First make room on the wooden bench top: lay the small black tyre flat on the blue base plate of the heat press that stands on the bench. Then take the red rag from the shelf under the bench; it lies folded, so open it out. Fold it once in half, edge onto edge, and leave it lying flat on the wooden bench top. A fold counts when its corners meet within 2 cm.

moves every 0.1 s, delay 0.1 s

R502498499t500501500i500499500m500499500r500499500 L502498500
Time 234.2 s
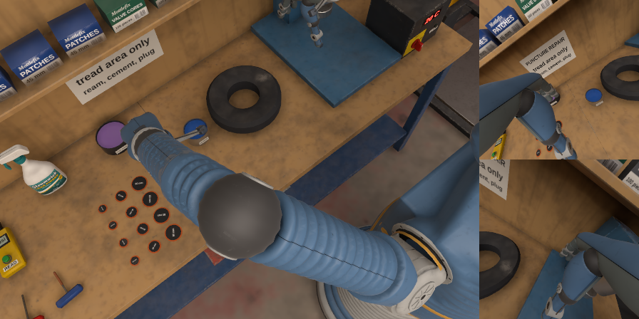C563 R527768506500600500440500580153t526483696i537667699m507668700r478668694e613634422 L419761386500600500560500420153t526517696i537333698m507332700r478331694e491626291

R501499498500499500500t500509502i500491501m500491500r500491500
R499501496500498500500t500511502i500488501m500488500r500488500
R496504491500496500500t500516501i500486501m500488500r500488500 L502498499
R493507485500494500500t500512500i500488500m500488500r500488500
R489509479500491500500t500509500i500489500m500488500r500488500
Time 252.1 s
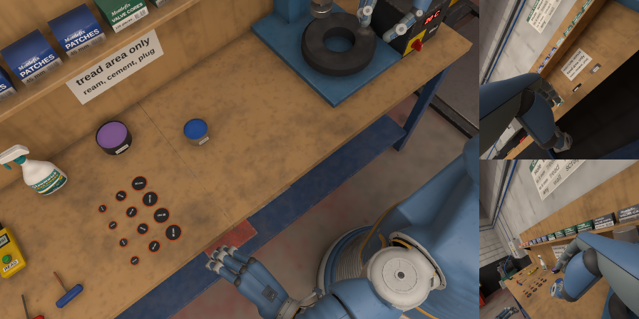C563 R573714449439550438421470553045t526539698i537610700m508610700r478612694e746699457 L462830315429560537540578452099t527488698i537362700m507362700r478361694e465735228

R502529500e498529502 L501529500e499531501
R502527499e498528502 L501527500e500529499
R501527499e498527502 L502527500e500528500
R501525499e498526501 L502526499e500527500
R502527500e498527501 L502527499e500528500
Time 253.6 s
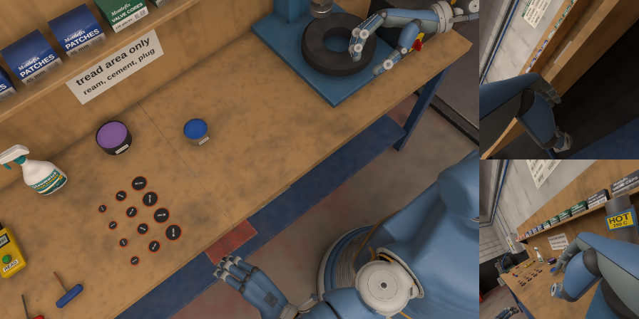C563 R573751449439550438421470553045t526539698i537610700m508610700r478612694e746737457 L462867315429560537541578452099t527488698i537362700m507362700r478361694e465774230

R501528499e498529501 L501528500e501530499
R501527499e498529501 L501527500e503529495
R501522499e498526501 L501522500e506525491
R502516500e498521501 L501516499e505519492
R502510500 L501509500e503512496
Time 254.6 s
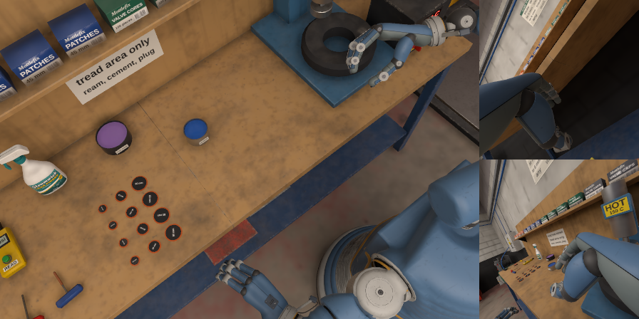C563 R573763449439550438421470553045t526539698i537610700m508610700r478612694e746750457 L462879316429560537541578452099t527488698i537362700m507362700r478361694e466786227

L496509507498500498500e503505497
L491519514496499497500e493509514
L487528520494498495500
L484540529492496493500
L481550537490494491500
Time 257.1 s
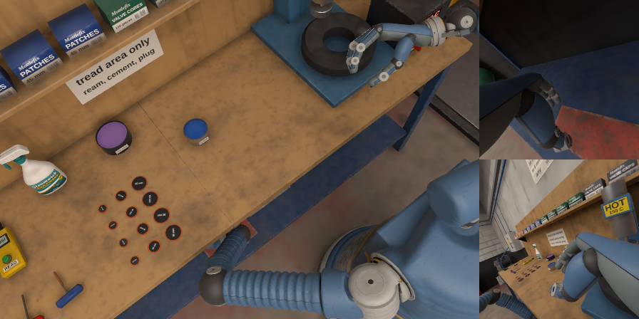C563 R573763449439550438421470553045t526539698i537610700m508610700r478612694e746750456 L428965371498600499599502486099t527488698i537362700m507362700r478361694e454812297

hold
hold
hold
hold
hold
L500497499
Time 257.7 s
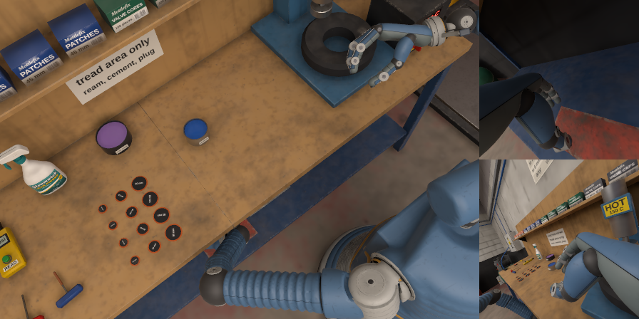C563 R573763449439550438421470553045t526539698i537610700m508610700r478612694e746750456 L427965371497600501599503486099t527488698i537362700m507362700r478361694e455813297

hold
hold
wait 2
L501501500
L501504500
L501509500500500499500
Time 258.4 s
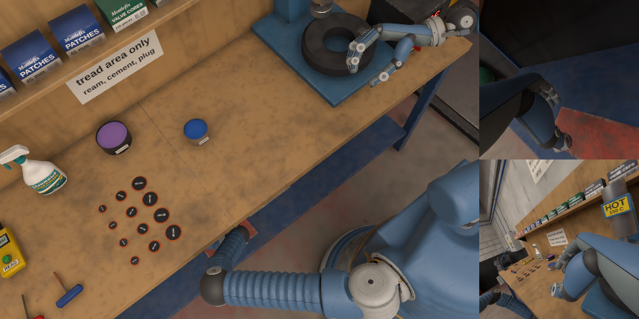C563 R573763449439550438421470553045t526539698i537610700m508610700r478612694e746750456 L427966371497600501599503486099t527488698i537362700m507362700r478361694e455813297

L501514500
L500519500
L502522501
L501522500
L501520501
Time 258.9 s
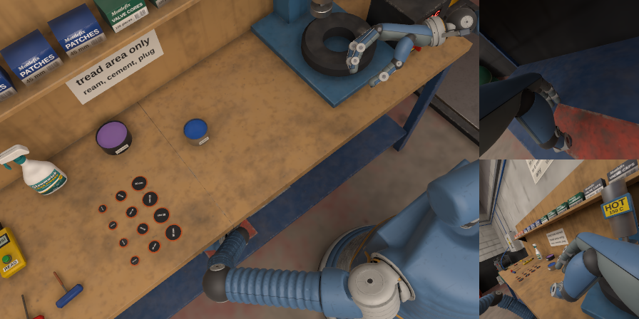C563 R573763449439550438421470553045t526539698i537610700m508610700r478612694e746750456 L427973371499600500599501486099t527488698i537362700m507362700r478361694e456817300

L501515501
L501510500
hold
hold
L501499500
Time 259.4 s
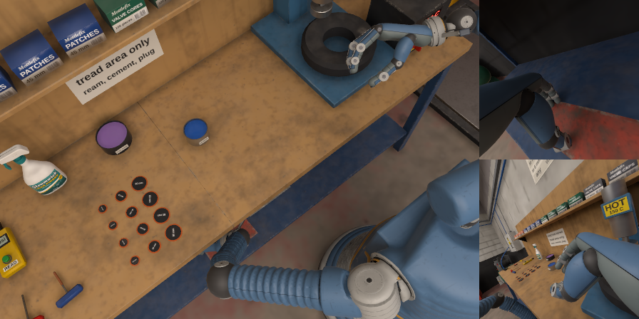C563 R573763449439550438421470553045t526539698i537610700m508610700r478612694e746750456 L427978371498600501599502486099t527488698i537362700m507362700r478361694e459821303

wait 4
L500500499
L500501499
L500502500
L501502500
L500502500
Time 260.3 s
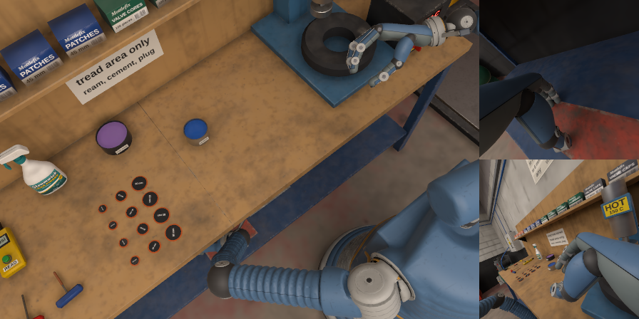C563 R573763449439550438421470553045t526539698i537610700m508610700r478612694e746750456 L427979372498600501599502486099t527488698i537362700m507362700r478361694e459822304

L500503499
L500503499
L500503499
hold
hold
Lt500495500i500504500m500504500r500504500
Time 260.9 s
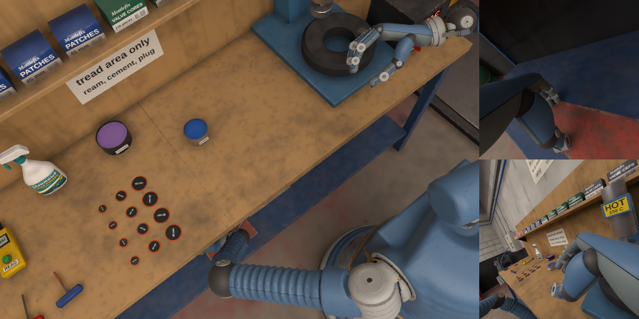C563 R573763449439549438421470553045t526539698i537610700m508610700r478612694e746750456 L427980372499600501599501486100t526489698i537363700m507363699r478361694e459823304

Lt500487500i500512500m500512500r500512500
L501502499i500512500r500512500
Lt500488500i500512500m500512500r500512500
Lt500489500
Lt500490500i500512500m500512500r500512500
Lt500490500i500512500m500512500r500512500
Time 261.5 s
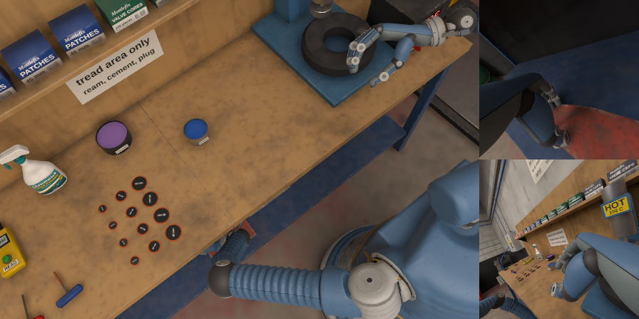C563 R573763449439550438421470553045t526539698i537610700m508610700r478612694e746750456 L427980372499600501599501486073t526477698i537377700m507378699r478377694e459822304

L500502498t501489500i500512500m500512500r500512500
Lt501489500i500512500m500511500r500510500
Lt500489500i500505500m500505500r500505500
Lt500488500i500505500m500504500r500504500
Lt500496499r500505500
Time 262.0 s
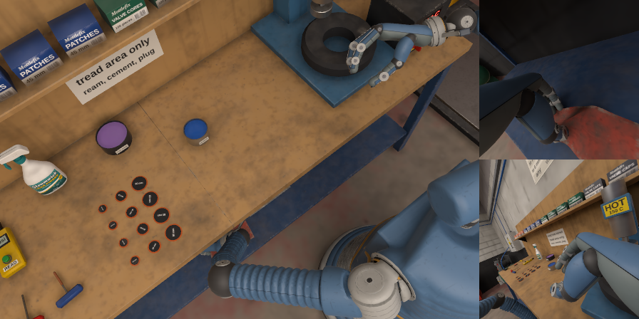C563 R573763449439550438421470553045t526539698i537610700m508610700r478612694e746750456 L427979372499600501599501486046t526466698i537393700m507394699r478393694e459822304

L500502497t501487497i500509498m500505499r500507500
Lt502479495i500514497m500509498r500507500
Lt502478495i500514497
Lm500506499r500503500
L500501499t500492498i500507499m500505499r500504500
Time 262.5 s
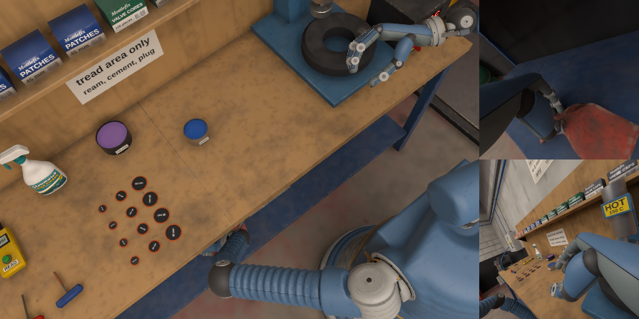C563 R573763449439550438421470553045t526539698i537610700m508610700r478612694e746750456 L427980372498600501599502486010t528442694i537407697m507403698r478402694e459823304

L500501499t500493499i500506499m500505500r500505500
L500502499t500493499i500507499m500505500r500505500
Lt501492498i500507498m500505499r500504500
Lt501491498i500508498m500505499r500504500
Lm500506499r500504500
